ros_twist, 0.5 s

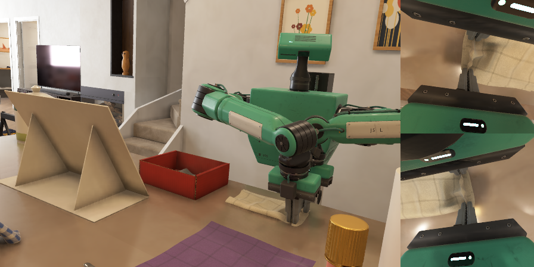R 568 194 935, -21 1 -98, 1 100 1, 3. L 482 195 934, 6 0 -100, -1 -100 0, 3. Base. Camera 1329 427 1286, -81 -55 -20, -57 82 6

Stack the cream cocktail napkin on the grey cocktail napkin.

right_twist: {linear: {x: 0.002, y: -0.001, z: 0.047}, angular: {x: 0.00, y: 0.01, z: 0.02}}
right_gripper: {position: 0.002}
left_twist: {linear: {x: 0.001, y: -0.003, z: 0.048}, angular: {x: 0.01, y: 0.03, z: -0.02}}
left_gripper: {position: 0.000}
cmd_vel: {linear: {x: 0.000, y: 0.000}, angular: {z: 0.000}}
